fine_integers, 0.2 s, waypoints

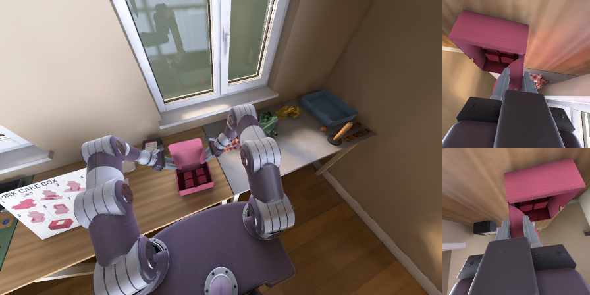R 498 -95 913, 2 67 -75, -100 4 1, 30. L 507 95 915, -5 -67 -74, 100 -5 -2, 30. Base. Camera 14 -24 1677, 55 -20 -81, -33 -94 0
49804,-9508,91265,-17506,18354,6764,3023,50700,9455,91498,18476,17667,-7283,2977,0,0,0

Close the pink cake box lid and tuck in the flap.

50890,-9432,91234,-17520,18332,6718,724,51736,9280,91371,18511,17755,-7150,347,-2,-71,12
